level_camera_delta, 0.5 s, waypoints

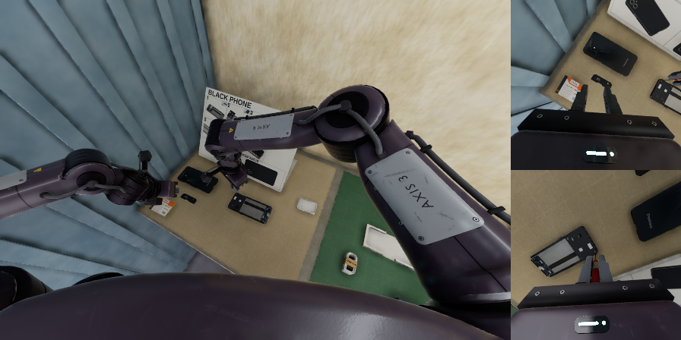R -76 596 351, 1 100 0, -66 0 75, 10. L -286 539 302, 0 89 45, 100 0 0, 30. Base. Head 5 54. Camera 1509, 0 81 58, 100 0 0

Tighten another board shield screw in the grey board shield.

R499503499500500500490 L500500500500500499500 B500500500 E501500
